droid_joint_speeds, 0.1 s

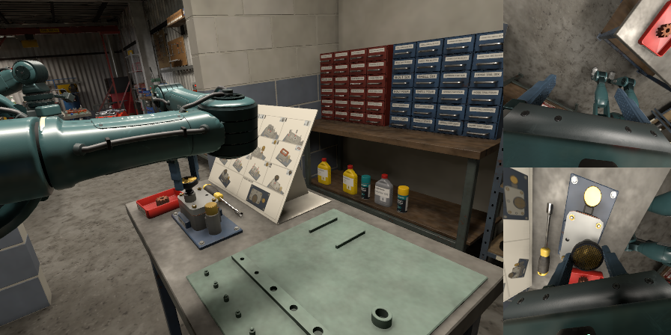R joints 86 26 -83 96 -93 96 -29, 462 -77 120, 0 0 -100, -99 -13 0, 54. L joints 101 77 -79 125 105 -106 50, 337 319 214, 0 0 -100, 0 -100 0, 110. Torso joints 404. Base. Camera 11 -631 376, 75 57 -33, 58 -81 -10

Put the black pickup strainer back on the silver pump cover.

[-0.06, 0.00, -0.03, 0.00, -0.06, -0.05, -0.01, 0.60, 0.00, 0.00, 0.00, 0.00, 0.00, 0.00, 0.00, 0.00, 0.000, 0.000, 0.000, 0.00]
